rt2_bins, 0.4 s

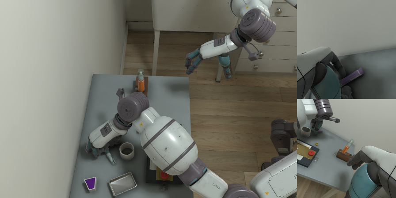R 597 65 177, 0 0 -100, 100 0 0, 119, tips 21 -14 152, 30 130 154, 6 130 155. L 925 358 -1, 0 -1 -100, -75 -66 0, 14, tips 24 -34 134, 26 -83 135, 8 -54 93. Base. Camera 661 850 1054, 12 -57 -81, -98 -20 0

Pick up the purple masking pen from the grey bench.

0 128 128 128 128 128 128 0 128 128 128 128 128 128 128 128 128 128 128 128 128 128 128 243 128 126 128 129 133 128 128 128 128 128 128 128
